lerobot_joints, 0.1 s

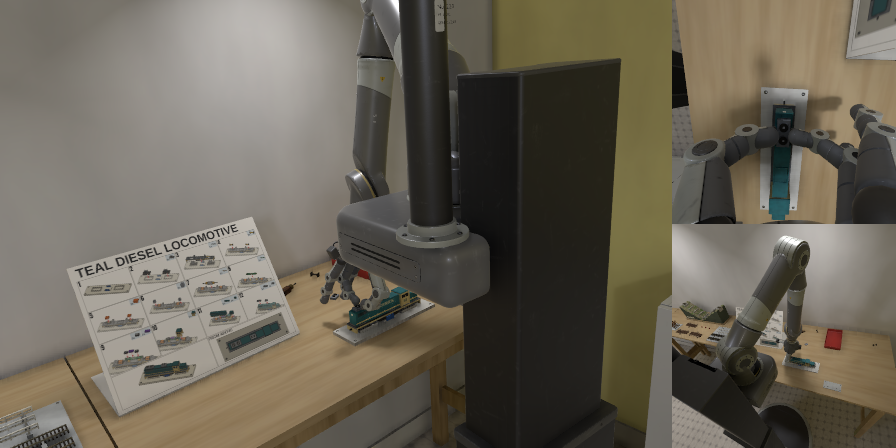R joints 25 47 13 135 -1 3 -22, 392 -22 65, -1 17 -98, 100 9 0, 11, tips 0 -19 158, 30 95 176, 0 16 160, -30 94 176. Torso joints 962. Base. Camera -531 580 596, 82 -50 -29, -54 -84 -9
{"j1.pos": 25.0, "j2.pos": 46.5, "j3.pos": 13.0, "j4.pos": 134.7, "j5.pos": -0.8, "j6.pos": 3.3, "j7.pos": -21.8, "grip.pos": 7, "thumb_x.pos": 0.0, "thumb_y.pos": -18.7, "thumb_z.pos": 157.6, "index_x.pos": 30.3, "index_y.pos": 95.1, "index_z.pos": 176.5, "middle_x.pos": 0.0, "middle_y.pos": 15.7, "middle_z.pos": 159.7, "ring_x.pos": -30.3, "ring_y.pos": 94.4, "ring_z.pos": 176.0, "t1.pos": 961.9, "forward.pos": 0.0, "left.pos": 0.0, "turn_left.pos": 0.0}

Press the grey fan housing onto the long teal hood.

{"j1.pos": 25.1, "j2.pos": 45.9, "j3.pos": 13.2, "j4.pos": 135.0, "j5.pos": -0.9, "j6.pos": 3.8, "j7.pos": -21.9, "grip.pos": 16, "thumb_x.pos": 0.0, "thumb_y.pos": -26.7, "thumb_z.pos": 157.6, "index_x.pos": 30.3, "index_y.pos": 107.1, "index_z.pos": 169.4, "middle_x.pos": 0.0, "middle_y.pos": 23.7, "middle_z.pos": 159.7, "ring_x.pos": -30.3, "ring_y.pos": 107.4, "ring_z.pos": 170.0, "t1.pos": 962.0, "forward.pos": 0.0, "left.pos": 0.0, "turn_left.pos": 0.0}
